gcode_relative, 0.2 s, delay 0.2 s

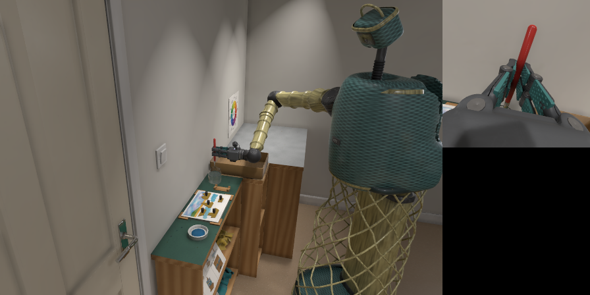R 647 -507 206, 87 -50 0, -50 -87 0, 12. Camera 1033 1161 944, -23 -89 -38, -97 24 1

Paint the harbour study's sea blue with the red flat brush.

G91 G1 X13.8 Y34.6 Z-1.2 A0.0 B0.0 C0.0 S0.0
